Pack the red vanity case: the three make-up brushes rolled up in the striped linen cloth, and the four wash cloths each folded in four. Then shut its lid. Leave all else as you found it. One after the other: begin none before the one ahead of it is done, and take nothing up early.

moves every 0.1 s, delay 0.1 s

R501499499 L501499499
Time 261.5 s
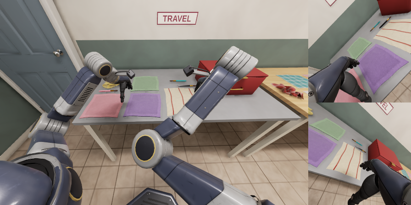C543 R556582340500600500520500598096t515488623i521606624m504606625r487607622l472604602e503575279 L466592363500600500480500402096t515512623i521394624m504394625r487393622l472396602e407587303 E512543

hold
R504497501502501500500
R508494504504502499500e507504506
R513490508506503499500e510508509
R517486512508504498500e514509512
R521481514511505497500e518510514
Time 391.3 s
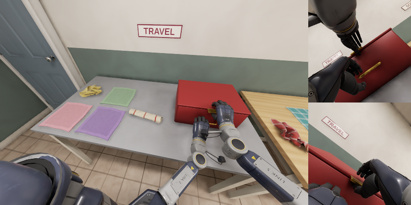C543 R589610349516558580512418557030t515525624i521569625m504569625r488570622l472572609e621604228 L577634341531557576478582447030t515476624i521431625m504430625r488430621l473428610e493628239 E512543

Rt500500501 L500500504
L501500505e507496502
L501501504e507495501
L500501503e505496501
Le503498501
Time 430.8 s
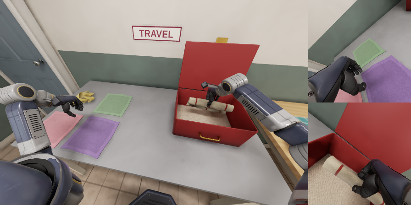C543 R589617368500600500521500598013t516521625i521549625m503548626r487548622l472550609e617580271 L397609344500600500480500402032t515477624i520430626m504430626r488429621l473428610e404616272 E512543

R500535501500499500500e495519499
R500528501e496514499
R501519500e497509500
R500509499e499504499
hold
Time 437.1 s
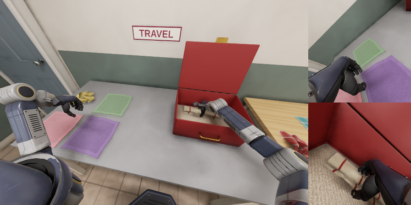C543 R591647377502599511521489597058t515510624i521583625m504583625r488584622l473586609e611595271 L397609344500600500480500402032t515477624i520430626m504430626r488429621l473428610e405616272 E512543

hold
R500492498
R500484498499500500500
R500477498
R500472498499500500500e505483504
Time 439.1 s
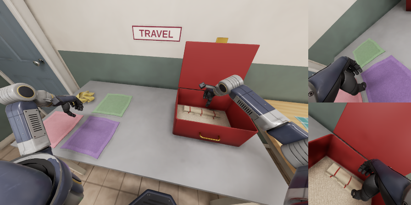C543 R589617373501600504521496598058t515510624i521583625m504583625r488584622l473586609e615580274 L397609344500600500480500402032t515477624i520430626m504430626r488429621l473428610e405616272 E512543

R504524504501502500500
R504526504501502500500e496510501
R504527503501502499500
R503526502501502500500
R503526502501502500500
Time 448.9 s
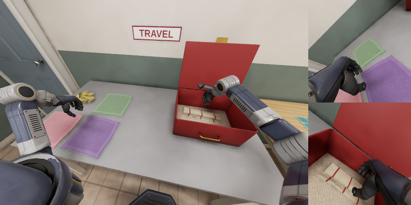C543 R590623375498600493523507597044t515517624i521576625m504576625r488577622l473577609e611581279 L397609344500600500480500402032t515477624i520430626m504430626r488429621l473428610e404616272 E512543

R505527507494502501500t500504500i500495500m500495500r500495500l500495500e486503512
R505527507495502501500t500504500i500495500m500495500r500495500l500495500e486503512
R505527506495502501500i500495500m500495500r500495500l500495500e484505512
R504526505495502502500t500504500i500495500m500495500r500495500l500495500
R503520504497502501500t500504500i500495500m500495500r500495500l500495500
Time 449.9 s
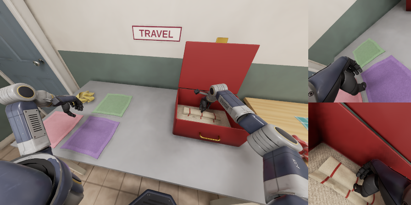C543 R593643379495598480526521594018t515528624i521561626m504561625r488561622l473562609e600584287 L397609344500600500480500402032t515477624i520430626m504430626r488429621l473428610e405616272 E512543

R500500498t500505500i500495500m500495500r500495500l500495500
Rt500505500i500494500m500495500r500495500l500495500
Rt500505500i500494500m500495500r500495500l500495500
Rt500505500i500494500m500495500r500494500l500495500
Rt499505500m500496500l500497500
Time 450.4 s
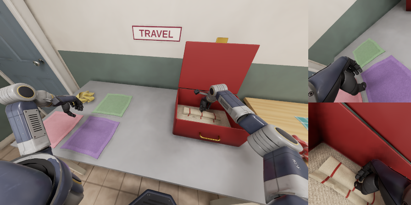C543 R593643379495598480527521594003t516535624i521553626m504553626r488554622l473554609e600585287 L397609344500600500480500402032t515477624i520430626m504430626r488429621l473428610e405616272 E512543

Rt499505500
Rt500505500
R501500499t500505500
R501502500t500503499i500498499m500499499
R500503500500500501500t501507497i499496498m500498499
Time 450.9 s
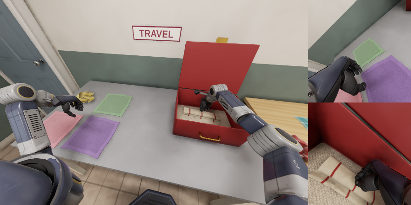C543 R593644380495598480527521594000t515540625i521551626m504551625r488551622l473553609e600585287 L397609344500600500480500402032t515477624i520430626m504430626r488429621l473428610e405616272 E512543

R500503499t501511496i499493497m500497498
R500503498t501505499i499497499m500499500
R500503498t501503499i500497499
R501503499
R501503499t501505498i500492497m500497499r500496500l500496500
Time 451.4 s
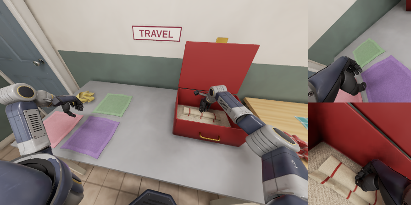C543 R593646380494598480526521594000t515541624i521551626m504550625r488551622l473553609e599586287 L397609344500600500480500402032t515477624i520430626m504430626r488429621l473428610e405616272 E512543

R500503499t502511496i499490496m500496498
R500503499t502515494i499489496m500495498
R501502499
hold
hold
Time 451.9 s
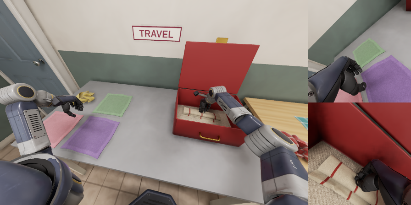C543 R593647380494598480526521594000t514542623i522548625m504547624r488547622l473549609e599586287 L397609344500600500480500402032t515477624i520430626m504430626r488429621l473428610e405616272 E512543

R500501496
R500501494499500500500
R500501491498500501500
R499501490498500501500
R499501489497500500500
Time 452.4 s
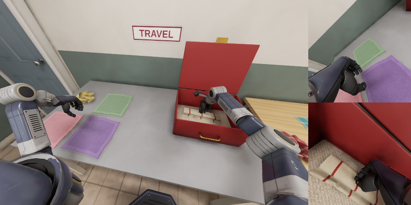C543 R592647377493597478526523594000t514542623i522548625m504547624r488547622l473549609e601587286 L397609344500600500480500402032t515477624i520430626m504430626r488429621l473428610e405616272 E512543

R499501488497499500500m501498499
R498501489498499501500
R498501489497500501500
R498501489497500501500
R499501489498500501500
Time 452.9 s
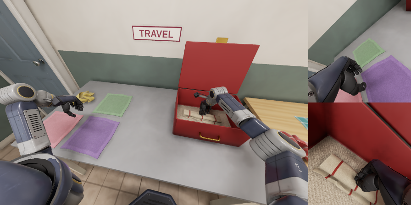C543 R591647372493596473525528593000t514542623i522548625m504547624r488547622l473549609e603588284 L397609344500600500480500402032t515477624i520430626m504430626r488429621l473428610e405616272 E512543

R499501489497500501500e504498497
R499501489
R498501489498500500500
R498501489497499501500
R498501489497499501500
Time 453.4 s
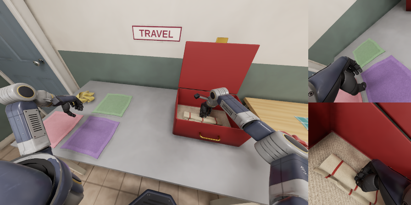C543 R590647367492595469524532592000t514542623i522548625m504546624r488547622l473549609e605588281 L397609344500600500480500402032t515477624i520430626m504430626r488429621l473428610e405616272 E512543

R498501489497500501500
R499501489
R499501490498500501500
R498501489497499501500
R498501490497499500500
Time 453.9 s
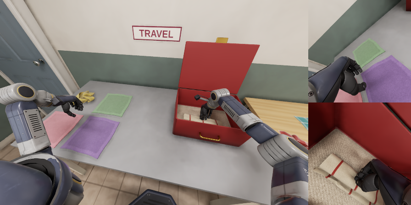C543 R589647361490593464523537590000t514542623i522548625m504547624r488547622l473549609e607589279 L397609344500600500480500402032t515477624i520430626m504430626r488429621l473428610e405616272 E512543

R499501492498500500500
R500501493
hold
hold
hold
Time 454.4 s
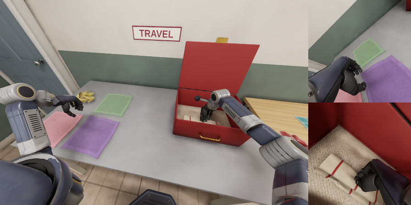C543 R588647359491592463523538589000t514542623i522548625m504547624r488547622l473549609e608589278 L397609344500600500480500402032t515477624i520430626m504430626r488429621l473428610e405616272 E512543

hold
R500501496499500501500
R499501494
R498501491498499500500
R498501489497499500500
R498501489
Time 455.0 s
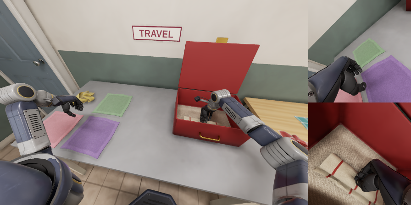C543 R587647356490591460522541588000t514542623i522548625m504547624r488547622l473549609e609589277 L397609344500600500480500402032t515477624i520430626m504430626r488429621l473428610e405616272 E512543

R499501489498500501500
R499501489497500501500
R498501489497499501500
R498501489498499501500e503500497
R498501488498500501500e504498497
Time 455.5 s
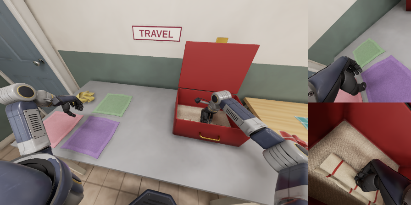C543 R586647351489589456521545587000t514542623i522548625m504546624r488547622l473549609e611590275 L397609344500600500480500402032t515477624i520430626m504430626r488429621l473428610e405616272 E512543

R498500488497500501500t502514495e503500496
R498500489
R499501489498499500500
R499501489497499500500
R498501489497500501500
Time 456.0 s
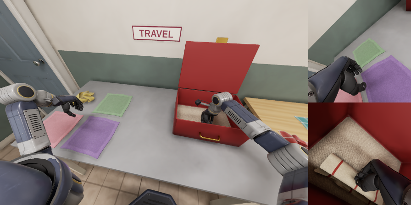C543 R585647345489587452520549585000t514542624i522548625m504546624r488547622l473549609e612591273 L397609344500600500480500402032t515477624i520430626m504430626r488429621l473428610e405616272 E512543

R498501489497500501500
R498501489497499501500
R498501489
R499501491498500501500
R499501493
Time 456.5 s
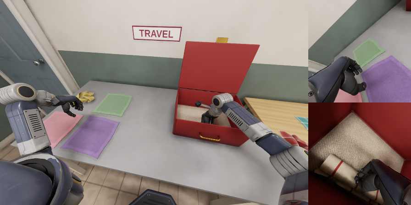C543 R584647340488585449518553583000t514542624i522548625m504546624r488547622l473549609e613592271 L397609344500600500480500402032t515477624i520430626m504430626r488429621l473428610e405616272 E512543

hold
hold
hold
hold
R500501497
R500501495
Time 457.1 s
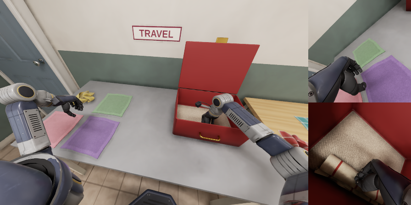C543 R584647339488585448518553583000t514542624i522548625m504546624r488547622l473549609e614592270 L397609344500600500480500402032t515477624i520430626m504430626r488429621l473428610e405616272 E512543

R500501494499500500500
R499501494
R499501494499499500500
R500501494
R499502494
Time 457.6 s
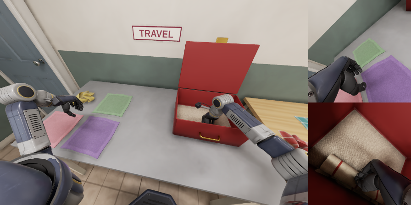C543 R583647337489584447518554582000t514542624i522548625m504546624r488547622l473549609e614592269 L397609344500600500480500402032t515477624i520430626m504430626r488429621l473428610e405616272 E512543

R499502493499500500500
hold
hold
hold
hold
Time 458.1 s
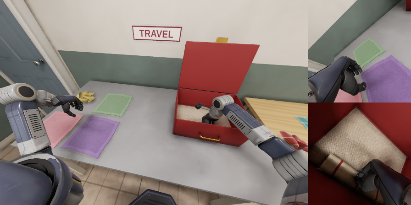C543 R583647336489584447518554582000t514542624i522548625m504546624r488547622l473549609e615593269 L397609344500600500480500402032t515477624i520430626m504430626r488429621l473428610e405616272 E512543

hold
R501493498500500501500e502494501
R501484500
R502475503502500500500
R501469505503499500500
